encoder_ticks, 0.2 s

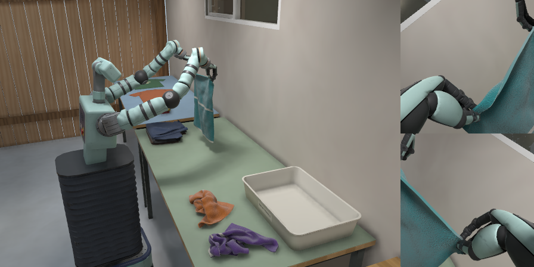R joints 109 40 -34 50 98 -103 49, 669 -139 494, 13 17 -98, 95 25 17, 0, tips 15 37 103, 18 50 104, 3 38 105. L joints 110 34 -31 49 93 -104 52, 667 93 495, 14 -17 -98, -95 26 -18, 1, tips 13 -30 105, 18 -43 106, 3 -44 105. Torso joints 227. Base. Camera -169 -1813 939, 38 84 -38, 91 -42 -3
3285,2503,1660,2618,3161,872,2609,0,15,37,103,18,50,104,3,38,105,3297,2435,1691,2605,3102,863,2637,1,13,-30,105,18,-43,106,3,-44,105,227,0,0,2048

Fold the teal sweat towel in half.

3286,2502,1660,2617,3160,872,2608,0,17,61,89,17,37,98,5,27,98,3297,2435,1692,2604,3102,863,2637,0,17,-64,88,15,-20,93,4,-35,100,227,-3,-61,2041
